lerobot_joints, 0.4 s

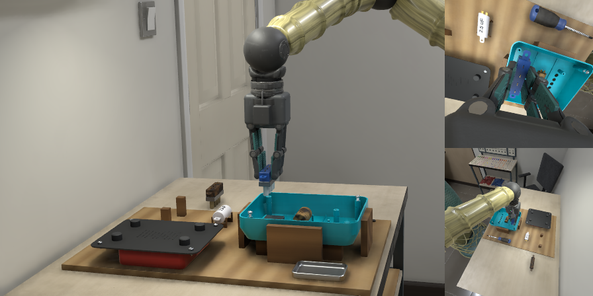R joints 127 26 63 107 -61 -74 -18, 666 3 1007, 1 0 -100, -100 6 -1, 20. Torso joints 527. Base. Camera 394 1362 1339, 25 -95 -20, -97 -25 -4
{"j1.pos": 127.1, "j2.pos": 26.0, "j3.pos": 63.4, "j4.pos": 107.0, "j5.pos": -60.5, "j6.pos": -74.0, "j7.pos": -17.8, "grip.pos": 18, "t1.pos": 527.3, "forward.pos": 0.0, "left.pos": 0.0, "turn_left.pos": 0.0}

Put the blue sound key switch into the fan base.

{"j1.pos": 130.1, "j2.pos": 24.9, "j3.pos": 65.5, "j4.pos": 116.3, "j5.pos": -58.8, "j6.pos": -71.2, "j7.pos": -8.6, "grip.pos": 0, "t1.pos": 526.8, "forward.pos": -0.1, "left.pos": 0.1, "turn_left.pos": 0.0}
